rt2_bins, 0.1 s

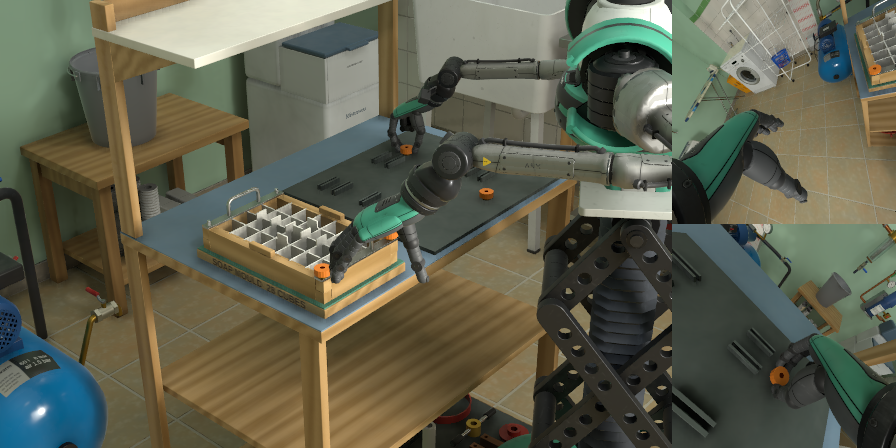R 462 -534 828, 0 0 -100, 95 -30 -1, 23, tips 15 27 124, 24 66 126, 6 65 126, -10 40 64, -21 39 57. L 336 449 1069, 0 0 -100, -100 0 0, 96, tips 15 12 123, 21 -106 124, 4 -106 125, -13 -107 122, -28 -104 102. Base. Camera 88 1728 1833, 21 -86 -47, -97 -22 -3

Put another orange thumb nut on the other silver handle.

0 128 128 131 128 128 128 232 128 129 127 128 128 128 128 127 127 128 128 127 128 129 127 128 128 128 128 128 128 0 128 128 128 128 128 128 128 128 128 128 128 128 128 128 128 128 128 128
